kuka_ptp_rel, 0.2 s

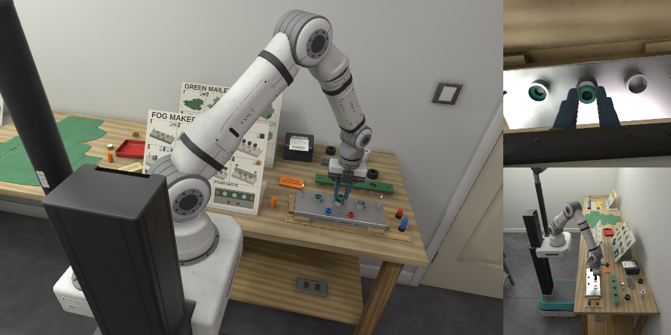R joints 48 41 104 0 34 -48, 420 -394 75, 0 0 -100, 0 -100 0, 22. Torso joints 588. Base. Camera -433 -248 734, 81 15 -57, 20 -98 3

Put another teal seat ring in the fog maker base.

PTP_REL {A1 -0.06, A2 0.88, A3 -0.26, A4 0.00, A5 -0.61, A6 0.07}
GRIP(0.5)
